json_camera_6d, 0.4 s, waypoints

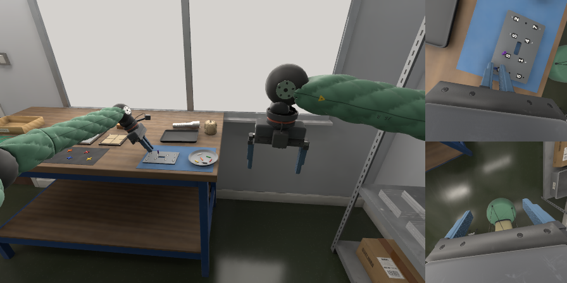R 159 63 559, 0 88 47, 98 9 -17, 110. L -303 34 1038, 49 76 42, 3 47 -88, 13. Camera 551, 0 -88 -47
{"right": {"position": [0.159, 0.063, 0.559], "rotation": [0.188, -0.464, 0.865, 0.982, 0.087, -0.167], "gripper": 0.110}, "left": {"position": [-0.303, 0.034, 1.038], "rotation": [0.870, -0.444, -0.213, 0.025, 0.472, -0.881], "gripper": 0.013}}

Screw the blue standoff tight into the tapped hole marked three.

{"right": {"position": [0.160, 0.063, 0.560], "rotation": [0.187, -0.464, 0.866, 0.982, 0.088, -0.165], "gripper": 0.110}, "left": {"position": [-0.301, 0.034, 1.037], "rotation": [0.666, -0.700, 0.257, 0.642, 0.363, -0.676], "gripper": 0.013}}
